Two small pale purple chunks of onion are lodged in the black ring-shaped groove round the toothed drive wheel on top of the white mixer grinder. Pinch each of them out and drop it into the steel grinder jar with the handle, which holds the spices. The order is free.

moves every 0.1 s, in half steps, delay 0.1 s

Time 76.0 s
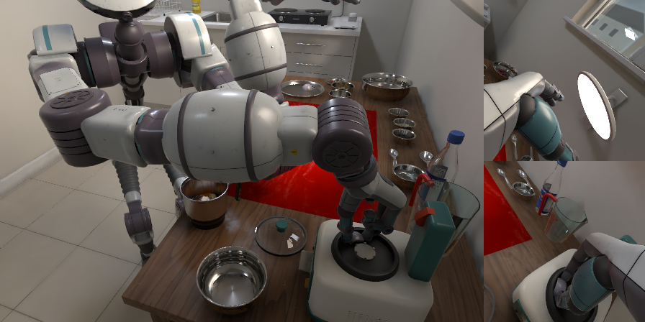C533 R555611357487599497598513516010t521537653i523581655m509554586e428563378 L560519454580523444442500418119t521513652i530370654m506370654e521616436

Rt501501500i500499500m500500501
Rm500500502
Rt501501500i500500499
Rt501500500m500500503
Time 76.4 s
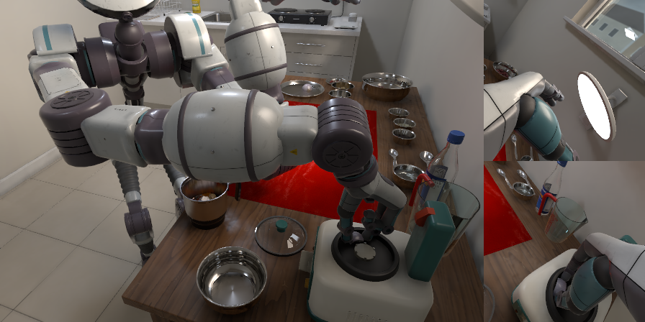C533 R555611357487599497598513516010t521537653i523581655m509554587e429563378 L560519454580523444442500418119t521513652i530370654m506370654e521616436

hold
Rt501502499i500499500
Rt501503499i500498500m500500499
Rm500500498
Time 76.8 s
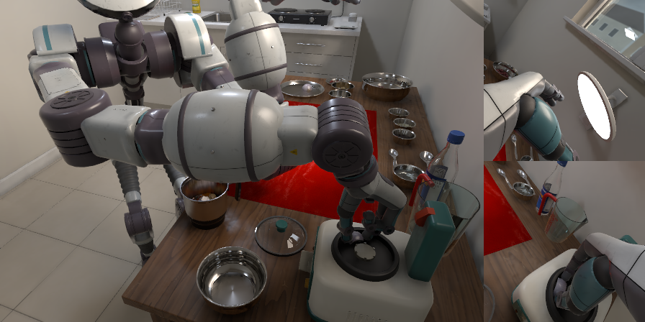C533 R555611357487599497598513516010t521537653i523581654m509554589e429563378 L560519454580523444442500418119t521513652i530370654m506370654e521616436

hold
Rt501503500m500500498
hold
hold
